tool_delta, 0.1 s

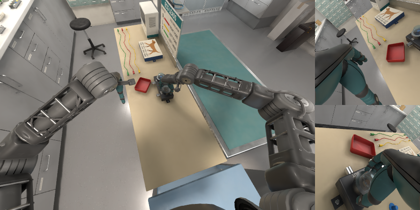R 56 558 406, 0 100 0, -76 0 65, 62, tips 15 8 124, 24 85 125, 6 85 125, -10 40 66. L -171 411 290, 0 100 0, 29 0 -96, 96, tips 15 12 123, 21 -106 124, 4 -106 125, -13 -107 122. Camera 624, 0 89 46, 100 0 0

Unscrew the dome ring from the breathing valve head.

R500500501499501542499t500500500i500500500m500500500r500500500 L500500500
